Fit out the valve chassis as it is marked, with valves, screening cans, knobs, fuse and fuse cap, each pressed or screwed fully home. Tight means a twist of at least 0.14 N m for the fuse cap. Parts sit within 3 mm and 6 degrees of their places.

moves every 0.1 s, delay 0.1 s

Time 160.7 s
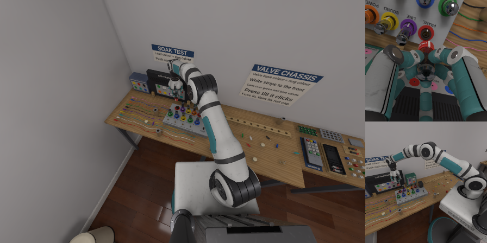C557 R484677434500600500444500583021t500481646i518495646m511515646r489515646l482494647e518582343

Rt500515491r514483487l522506486
hold
R501502500
R502512503
R502525506500499501500
R502537507
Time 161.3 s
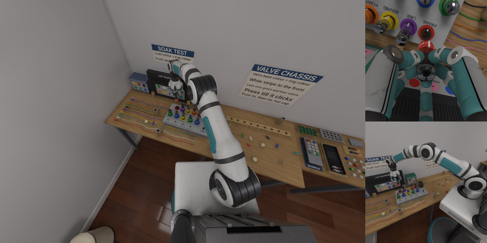C557 R484680435500600500443500583021t500482646i518495646m511516646r489515646l482495647e518584344

R501542506501499500500
R501540503
R501532501
R501522499
R501514499
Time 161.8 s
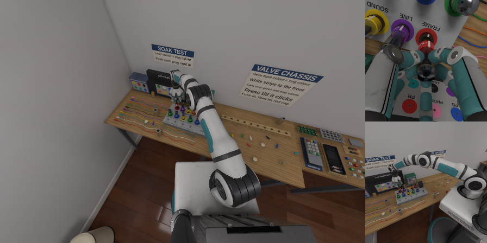C557 R484700437500600500442500582021t500482646i518495646m511516646r489515646l482495647e517599348

R501510499
R501507499
R501502499
Rm486483488
hold
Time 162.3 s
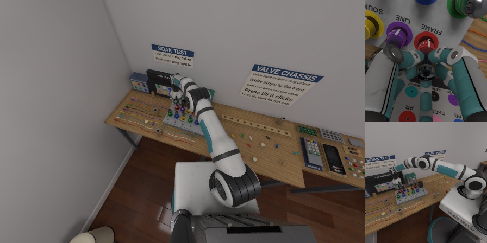C557 R484706438500600500442500582021t500482646i518495646m511516646r489515646l482495647e517603349

hold
R501503499
R501508499
R501511498
R502513498
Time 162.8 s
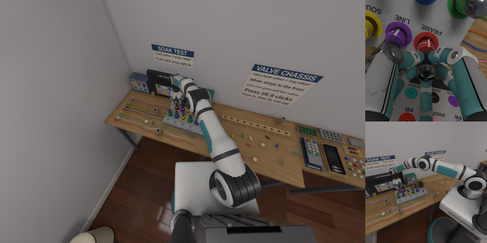C557 R484707438500600501442499582021t500482646i518495646m511516647r489515646l482495646e516604349

R502516498
R502517497t500514493i479506488m487481487r513482487l521506487
R501517498
R501516498
R502510498
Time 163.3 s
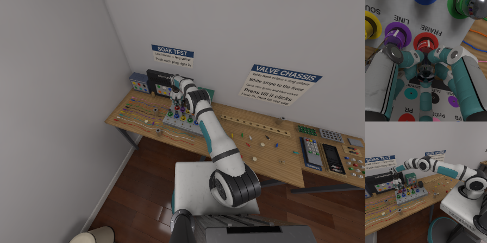C557 R484708439500600501442499582021t500481646i517494646m511514646r489514646l482494646e516606351

R502504498
R502500498
R502497498
R502496498
hold
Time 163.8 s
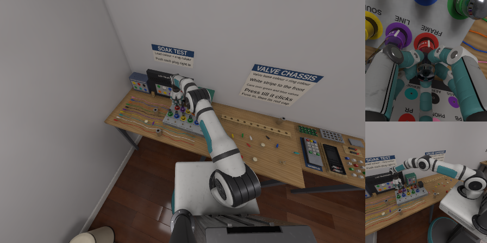C557 R484707438500600500442500582021t500481646i517494646m511515646r489514646l482494646e517604349

hold
R501498499t500508496i489504494m493491494r507491494l511504494
R501499499t500499500i499500500m500499500r500499500l501500500
Ri501500500m501500500r500501500l499500500
Rt500499500m501500500
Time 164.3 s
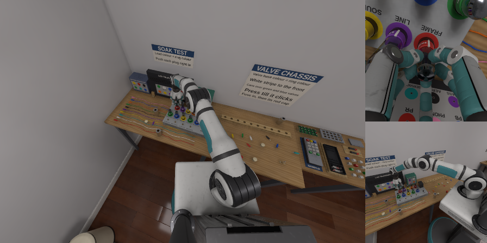C557 R484707438500600501442500582024t500480647i519494647m512516647r488515647l481494647e517604349

Ri500500499m500500499r500500499l500500499
Rt500499499i501500499m500501499r499501499l499500499
Rt500496499i504499499m502503499r497503499l496499499
Rt500495500m502504500r497504500
Rt500497500i503499500m502503500r498503500l497499500
R501492498
R501481498
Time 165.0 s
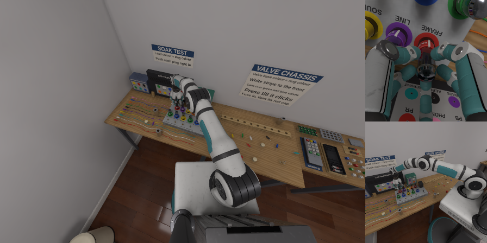C557 R484707437500600500442500582034t500475646i523493646m515520646r485520646l477493646e516604349

R501466498
R500454497r500500501
R496451490500501500500t500496501i505498501m502504501r498504501l495498501
R490455479499503500500t500492500i508497500m504506500r496507500l492497500
R484468468499505500500t500492500i508497500m505507500r495507500l492497500
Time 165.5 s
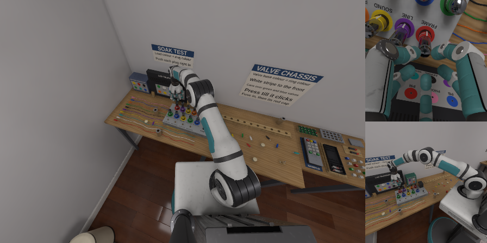C557 R483687435500600501443500582038t500473647i525492646m516522647r484521647l475492646e517590345

R479486459500506500500
R476503454500506500500
R476513454500506500500
R477518455499506500500
R477518455499506500500
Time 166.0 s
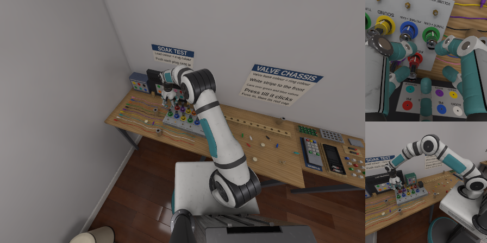C557 R471685413500600501453499588052t500466646i532489646m520528646r480527647l468490646e512572335

R476518455500506501500
R476518455500506501500
R477518455500506500500
R477518455500506500500
R478517458500505500500
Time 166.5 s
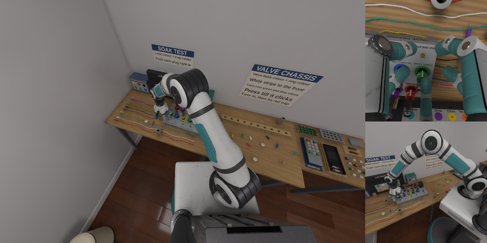C557 R458696389500600501463500593052t500466646i532489646m520528646r480527647l468490646e505567326

R481515463499505500500
R484513468499504501500
R487510473500503501500
R490507478500503500500
R492505484
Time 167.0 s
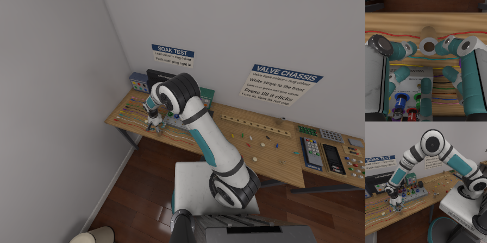C557 R449704371500600501470500595052t500466646i532489646m520528646r480527647l468490646e498566320

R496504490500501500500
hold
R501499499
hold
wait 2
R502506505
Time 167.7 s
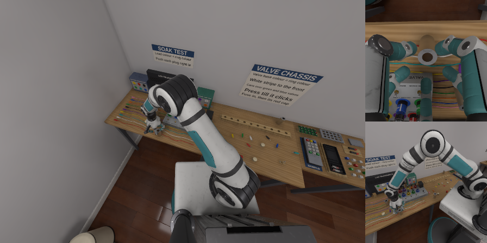C557 R447705368500600500472500596052t500466646i532489646m520528646r480527647l468490646e495567319

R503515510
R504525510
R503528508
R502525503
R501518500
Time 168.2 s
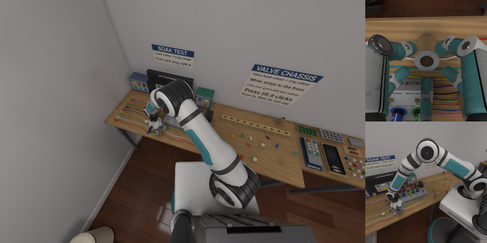C557 R448716373501600500472500596052t500466646i532489646m520528646r480527647l468490646e494575323

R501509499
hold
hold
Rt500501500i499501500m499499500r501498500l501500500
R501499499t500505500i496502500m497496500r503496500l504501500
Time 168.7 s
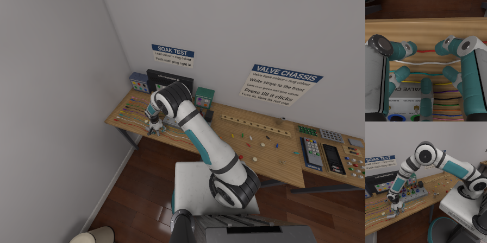C557 R448720373500600500472500596052t500466646i532489646m520528646r480527647l468490646e492578325

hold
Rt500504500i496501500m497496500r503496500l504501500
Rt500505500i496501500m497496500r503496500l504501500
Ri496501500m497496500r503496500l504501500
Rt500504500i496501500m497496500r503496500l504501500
